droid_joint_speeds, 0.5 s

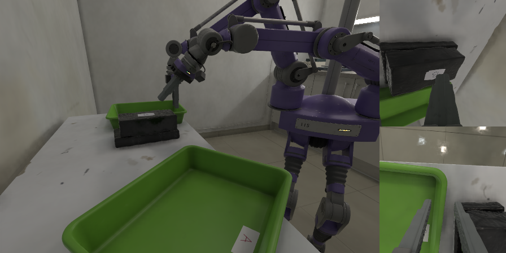R joints 57 28 119 7 86 -11, 259 -625 106, 0 0 -100, 72 69 0, 38. L joints -53 66 83 10 45 -70, 455 -558 181, 22 -64 -74, 84 -26 48, 0. Torso joints 278. Camera 1001 -160 313, -83 -44 -34, -47 89 -1

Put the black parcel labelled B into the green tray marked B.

[-0.06, 0.00, -0.22, -0.02, -0.11, -1.06, 0.24, 0.01, -0.01, 0.08, 0.02, -0.01, 0.04, 1.00, 0.000]
